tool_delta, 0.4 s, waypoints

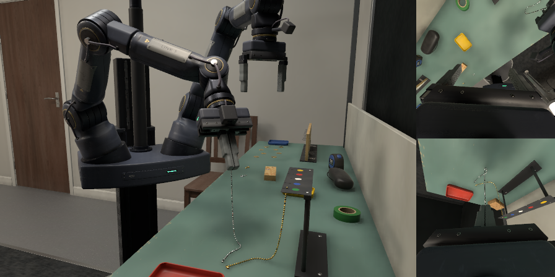R 49 157 601, 16 81 -56, 96 0 28, 1. L 150 5 841, 0 100 0, -91 0 -42, 110. Camera 328, 0 17 99, 100 0 0

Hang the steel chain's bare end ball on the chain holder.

R481524497470466469499 L500500500500500500500
